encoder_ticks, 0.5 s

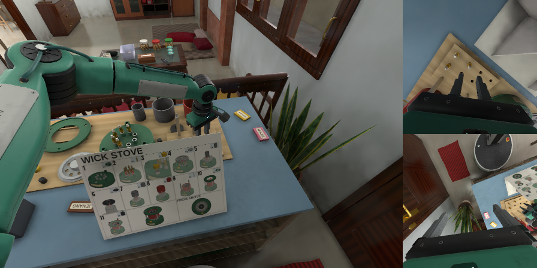R joints 164 71 -126 110 -57 115 -140, 389 -428 543, 0 0 -100, 0 100 0, 110. L joints 98 11 -115 82 101 -68 108, 623 -6 151, 1 0 -100, -65 76 -1, 31. Torso joints 687. Base. Head 0 47. Camera 135 -3 678, 68 0 -73, 0 -100 0
3919,2855,611,3305,1403,3360,452,110,3164,2169,739,2979,3200,1277,3278,31,687,0,0,2048,2048,2582

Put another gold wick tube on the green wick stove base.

3919,2856,611,3306,1402,3360,452,110,3124,2154,713,2953,3180,1315,3275,31,688,0,0,2048,2047,2581
